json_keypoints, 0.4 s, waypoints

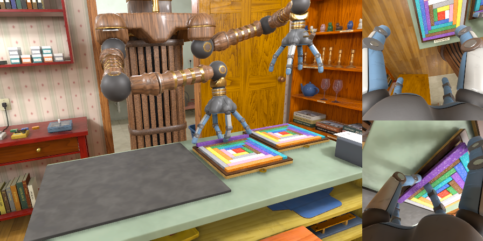R 540 135 42, 18 0 -98, 98 3 18, 16, tips 0 -18 178, 131 0 169, 0 18 179, -131 0 169. L 465 553 297, 0 0 -100, 57 -82 0, 195, tips 0 110 179, 110 0 179, 0 -110 179, -110 0 179. Camera 1461 -349 418, -91 30 -27, 32 95 -4
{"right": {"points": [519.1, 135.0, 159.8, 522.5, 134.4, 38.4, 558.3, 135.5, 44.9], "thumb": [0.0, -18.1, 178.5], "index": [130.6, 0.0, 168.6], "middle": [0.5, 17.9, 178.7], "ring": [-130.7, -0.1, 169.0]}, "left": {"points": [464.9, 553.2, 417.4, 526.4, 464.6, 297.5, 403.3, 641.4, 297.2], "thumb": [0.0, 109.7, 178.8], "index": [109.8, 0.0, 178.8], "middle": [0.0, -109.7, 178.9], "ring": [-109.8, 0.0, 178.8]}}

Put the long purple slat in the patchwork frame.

{"right": {"points": [514.9, 139.5, 158.0, 529.2, 137.1, 38.4, 550.1, 137.9, 42.8], "thumb": [0.0, -14.8, 177.2], "index": [130.9, 0.0, 168.5], "middle": [0.3, 13.2, 176.5], "ring": [-130.3, -0.1, 169.2]}}
